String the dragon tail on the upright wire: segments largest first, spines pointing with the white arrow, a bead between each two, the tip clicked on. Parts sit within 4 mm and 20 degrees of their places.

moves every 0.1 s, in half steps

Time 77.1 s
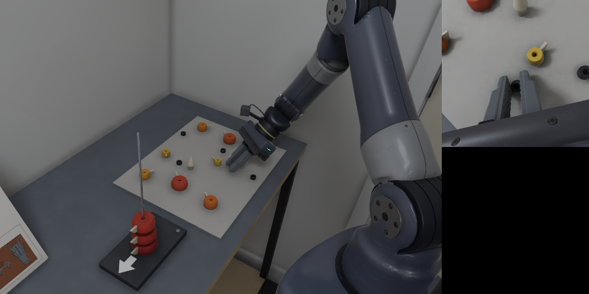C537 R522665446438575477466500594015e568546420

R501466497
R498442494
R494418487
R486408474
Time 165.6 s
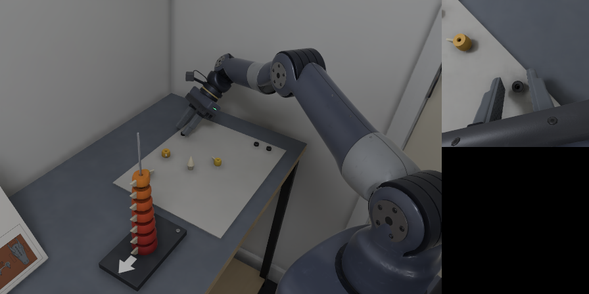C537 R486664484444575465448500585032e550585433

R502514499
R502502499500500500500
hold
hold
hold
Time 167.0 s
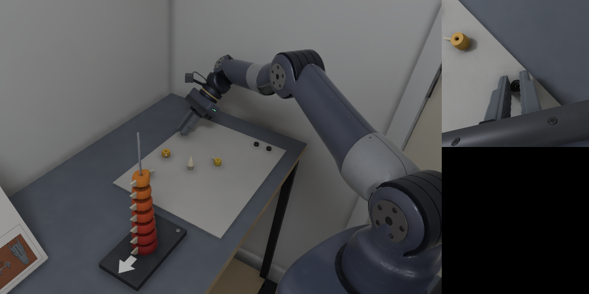C537 R486664484444575465448500585014e550585433

R501432490500498500500
R499416479500496500500
R497412457500488500500
R496418438500478500500
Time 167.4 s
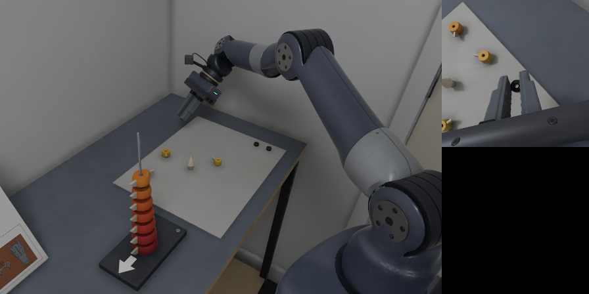C537 R485647479445575463444500583014e550572428

R494424423500472500500
R493432414500470500500
R493440410500468500500
R493442407499468498500
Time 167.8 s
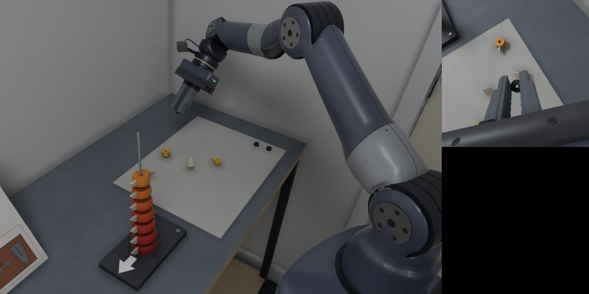C537 R483632461455576453427499569014e548556419

R493446407497468499500
R494446404498468501500
R493448407500468500500
R493448407500468500500
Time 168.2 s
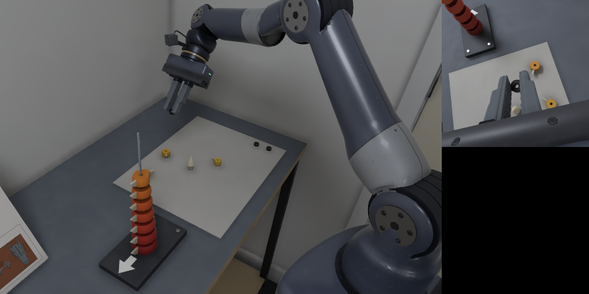C537 R481620441467576444413499549014e546545409

R493450407499468498500
R494448404499468498500
R492446405498468501500
R493446407498470501500
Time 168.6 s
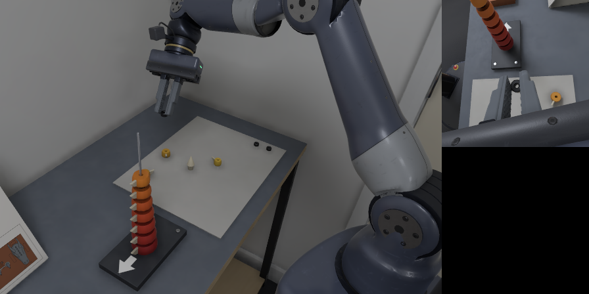C537 R479609420482576437404500527014e544537397

R493448407500470500500
R494446404500470500500
R494448409499480498500
R493448410497488499500
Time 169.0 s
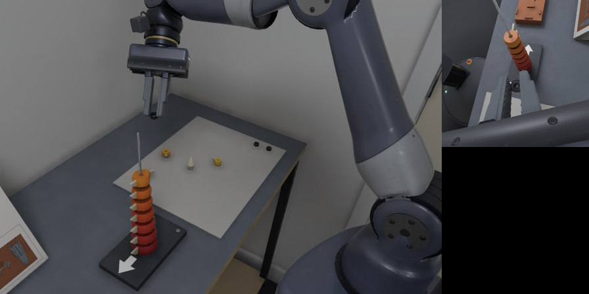C537 R476598400495576435400500508014e543531386

R494448412498494501500
R495452418
R495462437
R497476457
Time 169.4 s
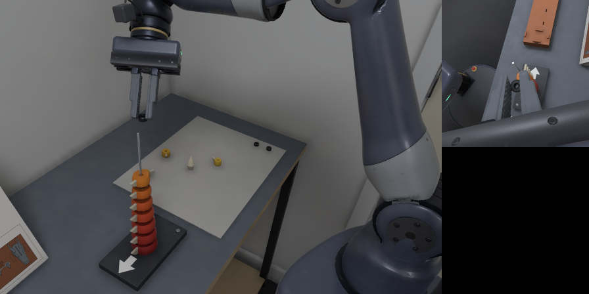C537 R474588382497576435400500505014e546525376

R499488479
hold
R503498501
hold
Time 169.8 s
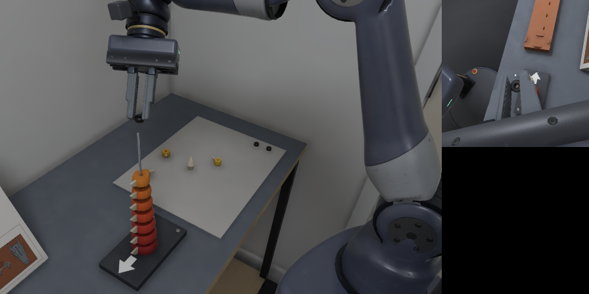C537 R474587380497575434400500505014e547524375

hold
hold
R504498502
hold
hold
R503500501
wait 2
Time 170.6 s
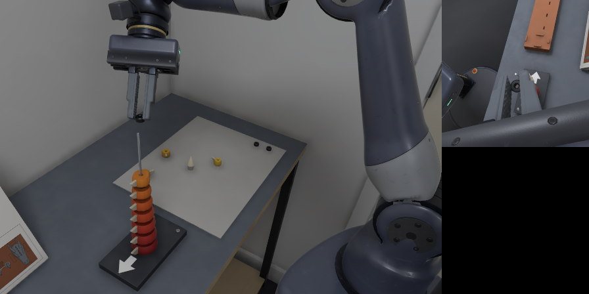C537 R474587380497575434400500505014e547525375

R502500489
R503500479
R502502477
R503504482
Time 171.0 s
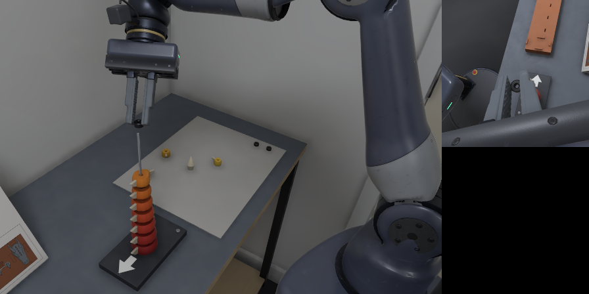C537 R474588376497575434400500505014e548524374

R501506487
R501506494
R503508498
R504512500
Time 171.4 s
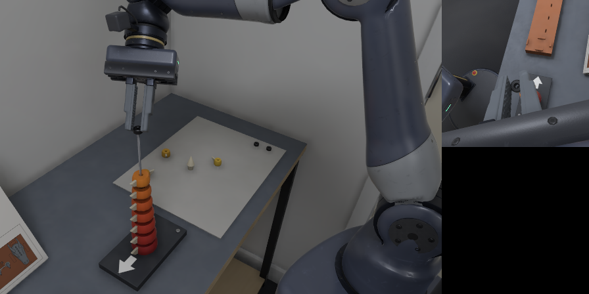C537 R474590375497575434400500505014e548524373

R503520501
R501532502
R503548501
R503562501
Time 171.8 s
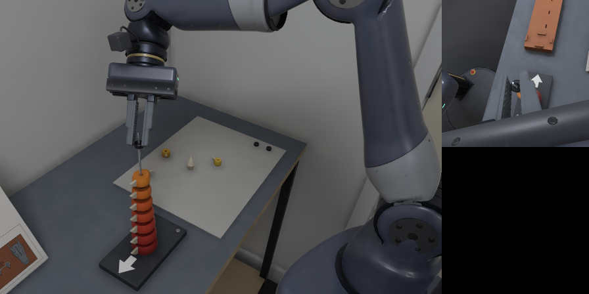C537 R474599375497575434400500505014e546525374

R503566501
R503564501
R503552501
R502534499
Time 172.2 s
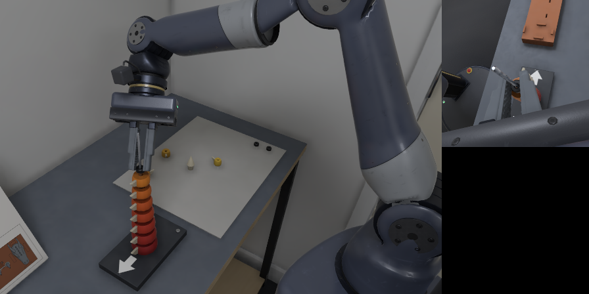C537 R474612375497575434400500505014e542528376

R502516499
hold
hold
R503498501500500500530
hold
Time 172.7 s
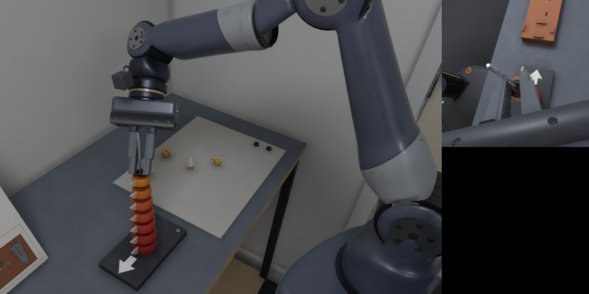C537 R474613375497575434400500505018e541528376

hold
hold
hold
hold
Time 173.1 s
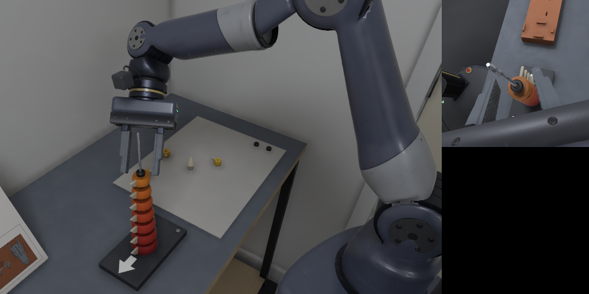C537 R474613375497575434400500505044e541528376

R502498511
R504496528
R506496551503492501500
R508494568507478500500
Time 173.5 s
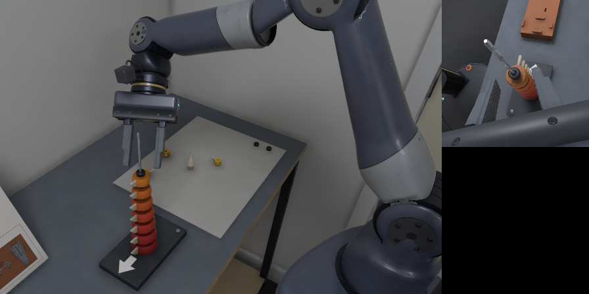C537 R474612381498576435400500503044e540530379

R507496574510464501500
R507498567514454503500
R507504560517448504500
R505510556515444505500
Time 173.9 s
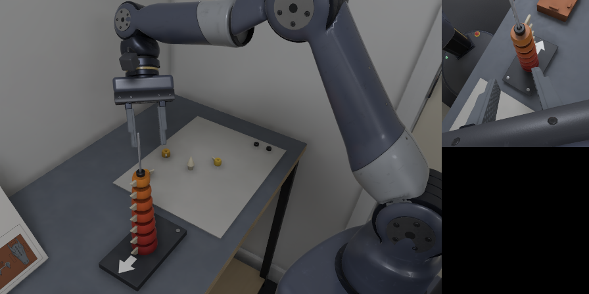C537 R476612396517582445405499470044e534537384

R503518553512444504500
R502524551510444505500
R500532549508442505500
R498540546505442504500
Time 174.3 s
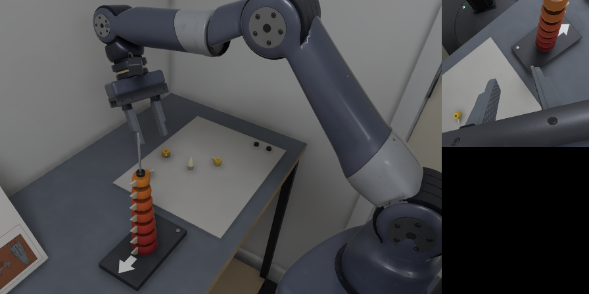C537 R476618408533587463426500433044e526545387

R495544541502442503500
R494546535500444500500
R494548532500444496500
R493550530498444494500
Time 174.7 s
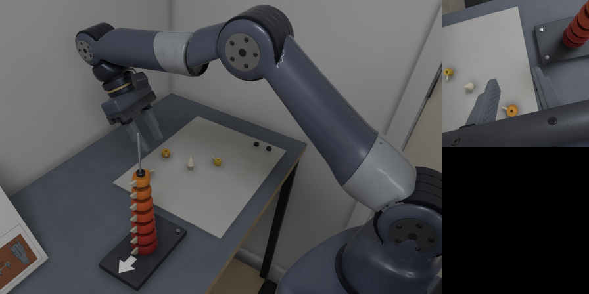C537 R474629416546586481461500408044e519555388

R491550527498444494500
R489550528499442491500
R489546528500444488500
R489546528502446485500
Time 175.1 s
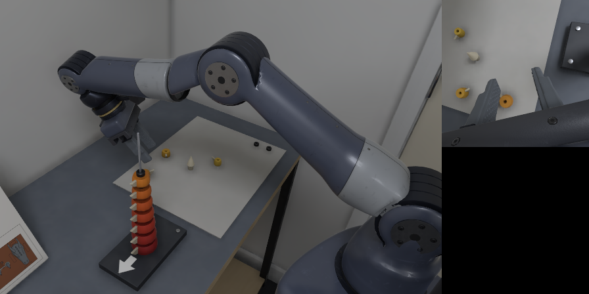C537 R471640422556583502503500400044e512566386

R486548535504448483500
R483550537503452486500
R484546538504462491500
R484536534504480495500
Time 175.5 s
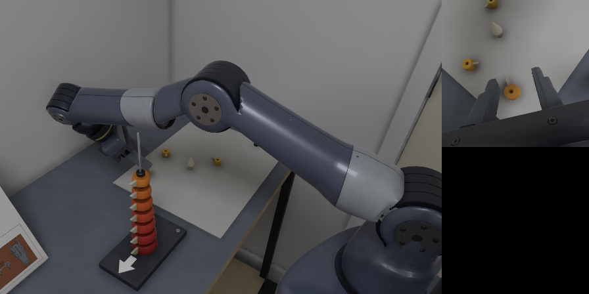C537 R468651430560576524538499407044e506578384

R490522525
hold
hold
R502498499
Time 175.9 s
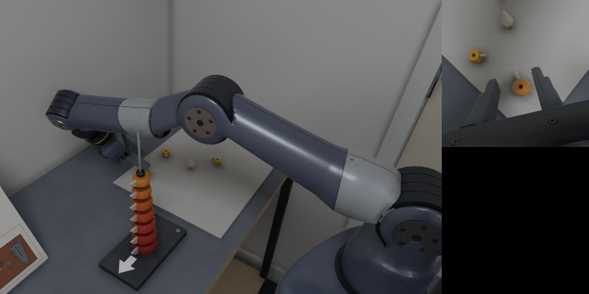C537 R466654434560575526540500408044e505583385

hold
hold
R506512501
R507526503
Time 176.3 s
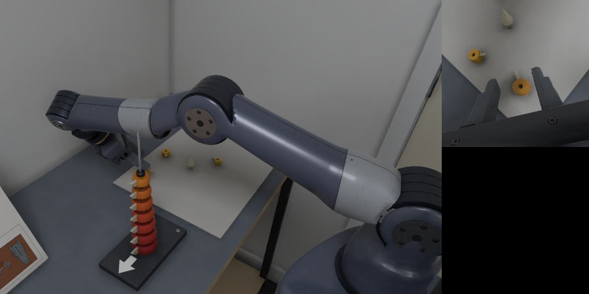C537 R466655434560575527540500408044e505584386

R507538503
R507542503
R506538501
R503526501
